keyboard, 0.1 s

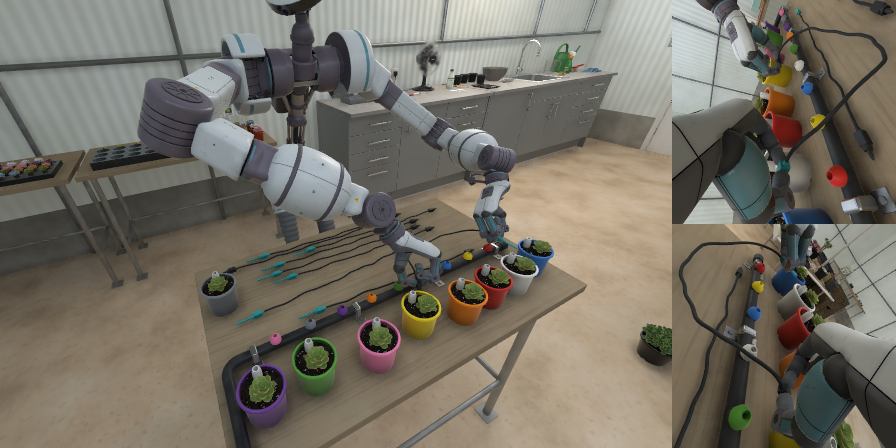R 202 573 578, 6 96 -28, 100 -4 9, 0, tips 25 42 134, 28 70 136, 9 54 82. L 469 542 731, 36 81 -47, 74 6 67, 0, tips 22 -41 133, 27 -70 135, 9 -54 86. Base. Camera 637, -2 54 84, 100 3 0

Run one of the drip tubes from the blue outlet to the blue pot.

R> r8 w2 i2 e2 l1 middle 0 1 0 L> d5 r15 w2 i1 q3 j3 middle 0 0 -1
